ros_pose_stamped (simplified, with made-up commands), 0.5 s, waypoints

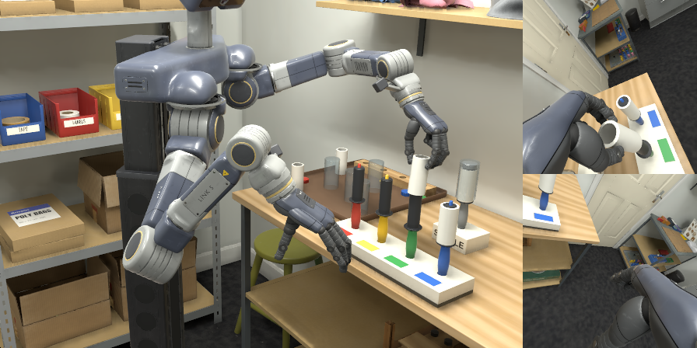R 363 -436 216, 0 0 -100, 100 0 0, 96, tips 15 -12 123, 21 106 124, 4 106 125, -13 107 122, -28 104 102. L 574 -49 288, -6 -8 -99, -85 53 0, 33, tips 15 -21 124, 24 -68 125, 6 -69 125, -10 -43 56, -22 -42 51. Base. Camera 454 -1413 731, -18 92 -34, 98 19 1
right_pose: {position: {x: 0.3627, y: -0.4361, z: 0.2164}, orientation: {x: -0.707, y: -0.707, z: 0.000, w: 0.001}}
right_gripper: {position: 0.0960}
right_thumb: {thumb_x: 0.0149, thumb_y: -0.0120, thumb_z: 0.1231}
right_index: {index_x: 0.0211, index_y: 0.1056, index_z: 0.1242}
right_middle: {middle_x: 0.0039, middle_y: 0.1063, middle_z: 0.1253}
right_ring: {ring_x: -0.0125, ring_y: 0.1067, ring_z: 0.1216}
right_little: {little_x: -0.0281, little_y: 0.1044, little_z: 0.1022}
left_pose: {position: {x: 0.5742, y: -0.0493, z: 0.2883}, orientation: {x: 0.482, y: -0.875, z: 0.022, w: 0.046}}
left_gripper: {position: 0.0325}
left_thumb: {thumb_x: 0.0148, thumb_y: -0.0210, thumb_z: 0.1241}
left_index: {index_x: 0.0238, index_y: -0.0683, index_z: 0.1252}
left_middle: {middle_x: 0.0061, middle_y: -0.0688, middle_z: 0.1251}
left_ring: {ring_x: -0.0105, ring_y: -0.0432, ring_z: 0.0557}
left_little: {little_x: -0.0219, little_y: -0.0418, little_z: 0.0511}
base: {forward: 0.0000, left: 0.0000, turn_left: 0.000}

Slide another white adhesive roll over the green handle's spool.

right_pose: {position: {x: 0.3629, y: -0.4362, z: 0.2162}, orientation: {x: -0.707, y: -0.707, z: 0.000, w: 0.001}}
left_pose: {position: {x: 0.5712, y: -0.0533, z: 0.2808}, orientation: {x: 0.483, y: -0.875, z: -0.005, w: -0.003}}
left_gripper: {position: 0.0186}
left_thumb: {thumb_x: 0.0159, thumb_y: -0.0330, thumb_z: 0.1221}
left_index: {index_x: 0.0230, index_y: -0.0626, index_z: 0.1243}
left_middle: {middle_x: 0.0061, middle_y: -0.0642, middle_z: 0.1239}
left_ring: {ring_x: -0.0107, ring_y: -0.0436, ring_z: 0.0554}
left_little: {little_x: -0.0214, little_y: -0.0417, little_z: 0.0512}
base: {forward: -0.0002, left: 0.0000, turn_left: 0.000}
